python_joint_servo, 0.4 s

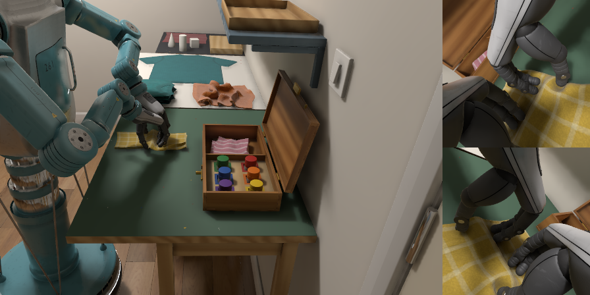R joints 49 20 -81 113 12 -78 60, 393 19 16, 1 1 -100, 89 45 1, 29, tips 15 25 125, 22 71 126, 4 69 125. L joints 60 43 -94 126 15 -67 71, 391 96 16, 1 -1 -100, -91 41 -1, 39, tips 14 -14 124, 22 -69 126, 4 -66 125. Torso joints 291. Base. Camera 532 -979 583, 7 86 -50, 100 -6 5
right.servo_j([0.847, 0.356, -1.405, 1.981, 0.202, -1.365, 1.047])
right.gripper.move(0.029)
right.move_thumb(0.015, 0.025, 0.125)
right.move_index(0.022, 0.071, 0.126)
right.move_middle(0.004, 0.069, 0.125)
left.servo_j([1.056, 0.755, -1.635, 2.193, 0.261, -1.174, 1.248])
left.gripper.move(0.039)
left.move_thumb(0.014, -0.014, 0.124)
left.move_index(0.022, -0.069, 0.126)
left.move_middle(0.004, -0.066, 0.125)
torso.move(0.291)
base.move(0.000, 0.000, 0.000)

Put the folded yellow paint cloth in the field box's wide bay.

right.servo_j([0.846, 0.357, -1.407, 1.976, 0.209, -1.369, 1.046])
right.gripper.move(0.017)
right.move_thumb(0.015, 0.033, 0.125)
right.move_index(0.021, 0.067, 0.125)
right.move_middle(0.004, 0.061, 0.125)
left.servo_j([1.049, 0.753, -1.639, 2.187, 0.259, -1.180, 1.252])
left.gripper.move(0.031)
left.move_thumb(0.015, -0.018, 0.124)
left.move_index(0.021, -0.065, 0.125)
left.move_middle(0.004, -0.060, 0.126)
